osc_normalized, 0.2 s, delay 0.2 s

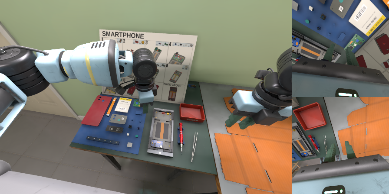R 436 -242 118, 1 0 -100, -1 -100 0, 30. L 511 63 46, -1 0 -100, 95 32 0, 37. Base. Head 9 49. Camera 222 12 442, 65 10 -75, 15 -99 0

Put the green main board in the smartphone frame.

[0.000, 0.000, 0.000, 0.000, 0.000, 0.000, 0.46, 0.056, 0.030, -0.049, 0.000, -0.008, -0.117, 0.33, 0.000, 0.000, 0.000, 0.000, 0.000]
